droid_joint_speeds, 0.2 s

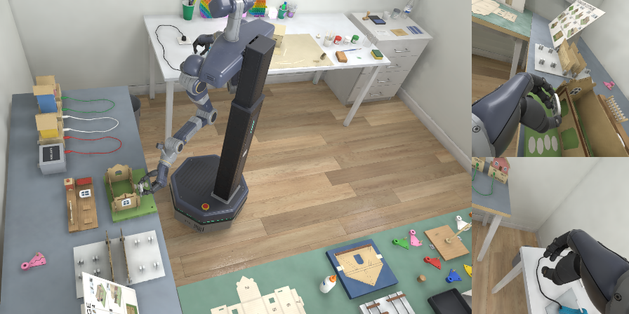R joints 95 11 -49 145 53 -106 -22, 331 -259 973, 25 6 -97, 93 25 26, 17, tips 15 31 124, 24 63 126, 6 63 125, -10 40 66, -21 40 59. L joints 74 -20 19 111 -3 -29 86, 58 602 818, 50 70 -51, 84 -53 10, 30, tips 15 -18 125, 24 -76 126, 6 -52 124, -10 -41 61, -21 -40 55. Torso joints 550. Base. Camera -560 1338 2147, 21 -64 -74, -87 -47 17

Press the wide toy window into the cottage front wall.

[0.00, 0.00, 0.00, 0.00, 0.00, 0.00, 0.00, 0.82, 0.000, 0.000, 0.000, 0.000, 0.000, 0.000, 0.000, 0.000, 0.000, 0.000, 0.000, 0.000, 0.000, 0.000, 0.000, 0.05, 0.16, -0.13, -0.16, -0.20, 0.01, 0.12, 0.84, 0.000, 0.000, 0.000, 0.000, 0.000, 0.000, 0.000, 0.000, 0.000, 0.000, 0.000, 0.000, 0.000, 0.000, 0.000, 0.000, 0.000, 0.000, 0.00]
